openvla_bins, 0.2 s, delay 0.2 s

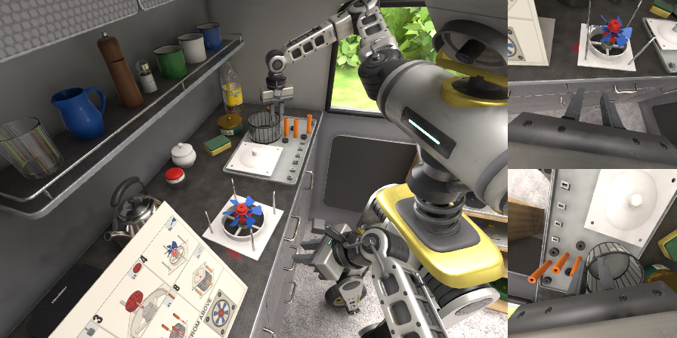R 87 -196 988, 7 75 66, -98 19 -11, 20. L 114 196 614, -52 29 81, 59 -57 58, 30. Base. Camera 1491, -8 -75 -66

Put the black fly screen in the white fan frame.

132 118 140 128 128 128 47 128 128 128 128 128 128 71 128 128 128
